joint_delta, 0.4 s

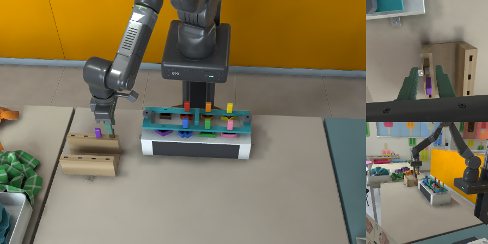R joints 18 45 81 0 55 69, 545 -228 134, -1 0 -100, 100 5 -1, 27. Torso joints 488. Base. Camera 1396 104 1125, -67 -8 -74, -11 99 0

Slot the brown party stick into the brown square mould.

R502530512503454496500 B500500500
